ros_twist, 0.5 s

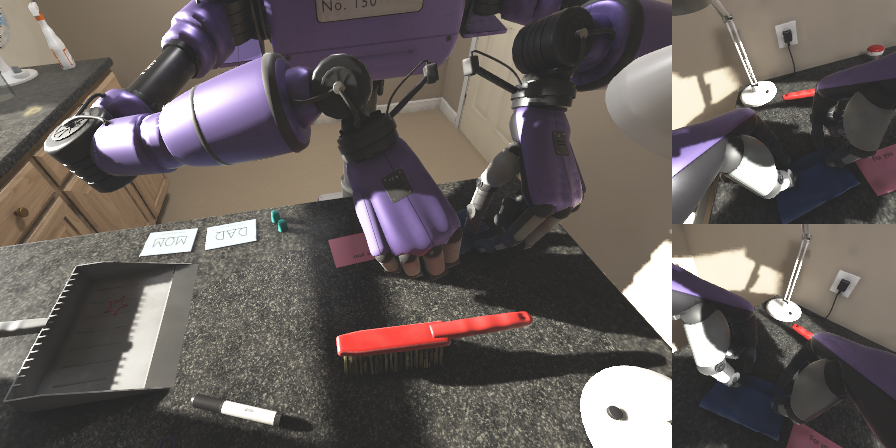R 687 2 938, -20 29 -94, 97 19 -15, 7, tips 26 57 218, 29 105 219, 9 77 130, -17 71 115, -37 68 105. L 669 106 939, -10 -35 -93, -97 -19 18, 2, tips 26 -60 217, 28 -102 219, 11 -76 130, -17 -70 115, -37 -68 104. Camera 1068 -201 1423, -71 5 -70, 14 99 -7

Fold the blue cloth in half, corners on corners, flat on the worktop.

right_twist: {linear: {x: 0.011, y: 0.002, z: -0.003}, angular: {x: -0.01, y: 0.09, z: 0.00}}
right_gripper: {position: 0.000}
right_thumb: {thumb_x: 0.002, thumb_y: 0.030, thumb_z: -0.009}
right_index: {index_x: 0.003, index_y: -0.030, index_z: -0.010}
right_middle: {middle_x: 0.003, middle_y: -0.001, middle_z: -0.022}
right_ring: {ring_x: 0.000, ring_y: 0.003, ring_z: -0.017}
right_little: {little_x: 0.001, little_y: 0.003, little_z: -0.017}
left_twist: {linear: {x: 0.003, y: 0.000, z: -0.001}, angular: {x: 0.00, y: 0.03, z: 0.00}}
left_gripper: {position: 0.000}
left_thumb: {thumb_x: 0.000, thumb_y: -0.008, thumb_z: -0.002}
left_index: {index_x: 0.001, index_y: 0.010, index_z: -0.002}
left_middle: {middle_x: 0.000, middle_y: 0.000, middle_z: -0.002}
left_ring: {ring_x: 0.000, ring_y: 0.000, ring_z: 0.000}
left_little: {little_x: 0.000, little_y: 0.000, little_z: 0.000}
